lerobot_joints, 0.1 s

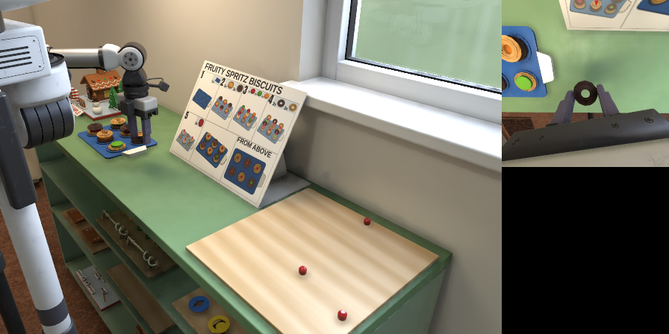R joints -90 95 85 134 82 91 131, 549 128 95, -3 0 -100, 6 -100 0, 42. Torso joints 618. Camera -80 -787 560, 69 56 -46, 64 -77 0
{"j1.pos": -89.5, "j2.pos": 95.2, "j3.pos": 85.1, "j4.pos": 134.4, "j5.pos": 81.6, "j6.pos": 91.4, "j7.pos": 131.3, "grip.pos": 38, "t1.pos": 618.5}

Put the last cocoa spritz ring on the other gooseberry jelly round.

{"j1.pos": -94.4, "j2.pos": 94.1, "j3.pos": 85.0, "j4.pos": 129.4, "j5.pos": 83.1, "j6.pos": 92.4, "j7.pos": 135.5, "grip.pos": 37, "t1.pos": 618.1}
